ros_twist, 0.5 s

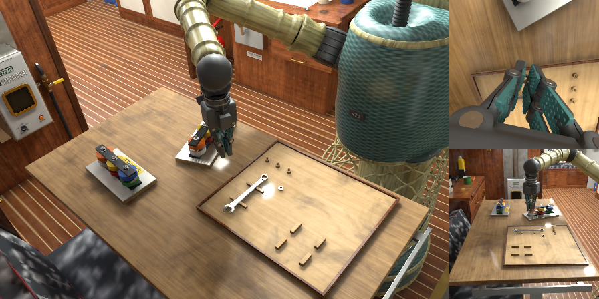R 670 -96 971, 0 0 -100, -96 27 0, 8. Camera 1129 587 1653, -43 -63 -64, -78 62 -9

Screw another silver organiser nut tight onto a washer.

twist: {linear: {x: 0.004, y: -0.233, z: -0.006}, angular: {x: 0.00, y: 0.01, z: 1.08}}
gripper: {position: 0.006}
